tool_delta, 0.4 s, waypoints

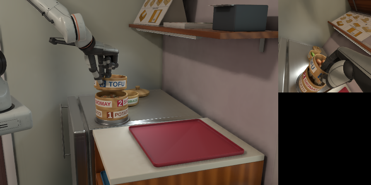R -149 244 1127, 11 96 26, 41 -28 87, 4, tips 21 53 176, 34 78 178, 10 79 178, -14 61 79, -31 59 72. Base. Camera 440, 0 26 97, 100 0 0

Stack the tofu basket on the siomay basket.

R494492504505499500496t503524491i498489495m498488494r500501499l501500500 B500500500
